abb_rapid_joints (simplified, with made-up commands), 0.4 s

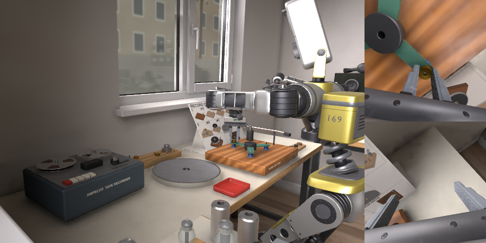R joints 78 67 -63 97 -116 80 41, 548 -404 952, 54 -14 -83, -24 -97 0, 110. L joints 87 5 -94 75 -92 85 -157, 460 -39 815, 0 0 -100, 75 66 0, 24. Torso joints 314. Base. Camera -435 1052 1172, 76 -62 -19, -63 -77 1
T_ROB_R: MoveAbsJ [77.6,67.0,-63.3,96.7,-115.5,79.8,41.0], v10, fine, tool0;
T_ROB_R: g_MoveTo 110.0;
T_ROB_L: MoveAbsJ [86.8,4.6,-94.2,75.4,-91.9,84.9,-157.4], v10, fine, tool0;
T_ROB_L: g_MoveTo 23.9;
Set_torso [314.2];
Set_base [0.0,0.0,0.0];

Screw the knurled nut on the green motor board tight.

T_ROB_L: MoveAbsJ [86.8,4.6,-94.2,75.3,-91.9,84.9,-155.5], v10, fine, tool0;
T_ROB_L: g_MoveTo 38.9;
Set_base [-0.2,0.0,0.0];
